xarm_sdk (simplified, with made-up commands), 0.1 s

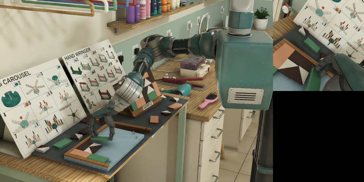R 514 -66 944, 2 0 -100, 94 -33 2, 55, tips 14 9 124, 24 84 126, 6 75 124, -10 43 56, -22 42 51. Base. Camera 245 1249 1609, 10 -93 -34, -99 -11 1
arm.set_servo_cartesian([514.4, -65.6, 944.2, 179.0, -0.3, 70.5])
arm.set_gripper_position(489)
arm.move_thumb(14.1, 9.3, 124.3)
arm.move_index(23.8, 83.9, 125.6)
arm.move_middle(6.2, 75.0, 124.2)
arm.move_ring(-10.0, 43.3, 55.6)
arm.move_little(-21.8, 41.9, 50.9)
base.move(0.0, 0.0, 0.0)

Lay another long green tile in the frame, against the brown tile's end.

arm.set_servo_cartesian([514.1, -68.2, 941.7, 179.1, -0.3, 70.2])
arm.set_gripper_position(358)
arm.move_thumb(16.6, 22.2, 123.4)
arm.move_index(22.4, 70.6, 123.8)
arm.move_middle(6.2, 74.9, 124.2)
arm.move_ring(-10.2, 43.6, 55.4)
arm.move_little(-21.1, 41.2, 51.6)
base.move(0.0, 0.1, 0.0)
